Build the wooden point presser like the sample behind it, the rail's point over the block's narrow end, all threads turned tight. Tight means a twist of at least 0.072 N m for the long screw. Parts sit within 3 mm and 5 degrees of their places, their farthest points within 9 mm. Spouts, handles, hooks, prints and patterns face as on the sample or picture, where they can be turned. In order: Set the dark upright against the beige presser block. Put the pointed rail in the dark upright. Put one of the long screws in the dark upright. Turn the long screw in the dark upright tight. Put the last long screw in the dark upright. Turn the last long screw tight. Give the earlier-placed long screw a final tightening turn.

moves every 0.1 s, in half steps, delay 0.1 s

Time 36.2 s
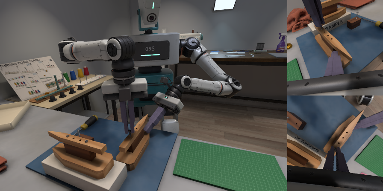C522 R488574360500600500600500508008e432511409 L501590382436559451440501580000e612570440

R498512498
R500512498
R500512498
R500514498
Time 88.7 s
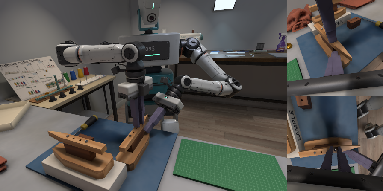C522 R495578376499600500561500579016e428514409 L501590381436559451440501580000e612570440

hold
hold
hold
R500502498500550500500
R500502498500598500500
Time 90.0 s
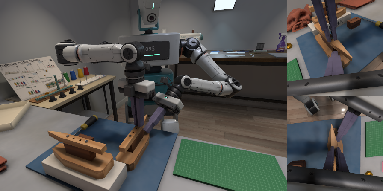C522 R495578376501600500564500423008e428512410 L501590382436559451440501580000e612570440

R498502498502618500500
R498504498502618500500
R498504500502618500500e500486502
R498504500502616500500
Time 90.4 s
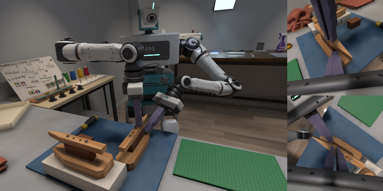C522 R495578376501600500480500402008e427510410 L501590382436559451440501580000e612570440

R498504500502616500500
R498504500502618500500
R498504500502618500500
R498504500500618500500
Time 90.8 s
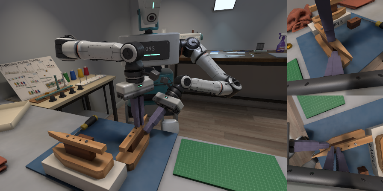C522 R495578376501600499417500444008e428509410 L501590381436559451440501580000e612570440

R498504500500618500500
R498504500500618500500
R498504500500618500500e503484503
R500504500500618500500
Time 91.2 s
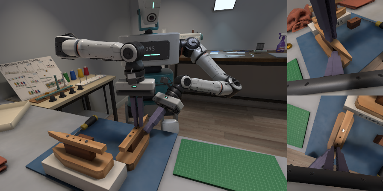C522 R495578376500600499404501529008e428507411 L501590382436559451440501580000e612570440

R500504500500618500500
R500504500500618500500
R500504500498618500500
R500504498500610500510
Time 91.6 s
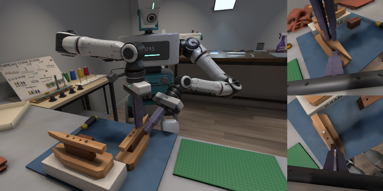C522 R495578376499600500473500596008e429503411 L501590382436559451440501580000e612570440

R500504498500570500508
R500504498500528500500
hold
R500504500500494500500
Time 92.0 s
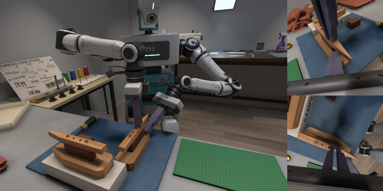C522 R495578376499600500517500599018e429502411 L501590382436559451440501580000e612570440

R500504498500452500500
R500504498500406500500e498504500
R500504498500384500500
R500504500500380500500
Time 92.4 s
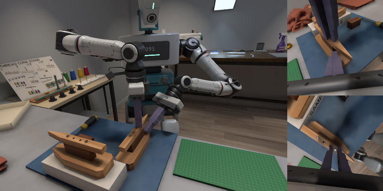C522 R495578376500600499471501596016e429503411 L501590382436559451440501580000e612570440

R498506500500380500500
R498506498500380500500
R497506497500382502500
R499506496500382502500
